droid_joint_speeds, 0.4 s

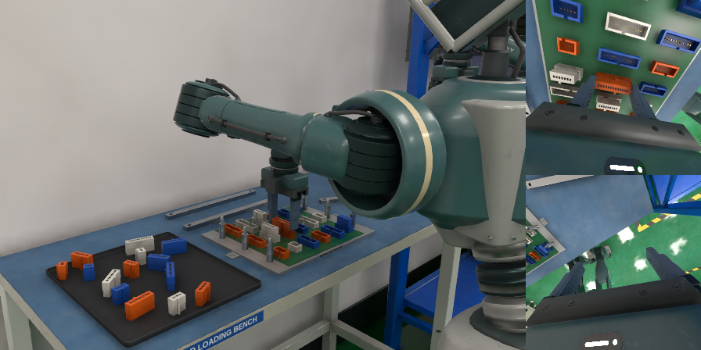R joints 120 74 -92 111 -72 112 -132, 362 -357 271, -1 0 -100, -13 -99 0, 110. L joints 98 26 -111 97 -84 72 -11, 455 87 44, 0 0 -100, -98 -18 0, 59. Torso joints 334. Base. Camera -439 720 483, 81 -52 -29, -54 -84 1

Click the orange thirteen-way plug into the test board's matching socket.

[0.00, 0.00, 0.00, 0.01, 0.00, 0.00, 0.00, 0.00, 0.01, 0.01, 0.01, 0.01, 0.01, 0.01, 0.00, 0.33, 0.001, 0.000, 0.000, 0.000]
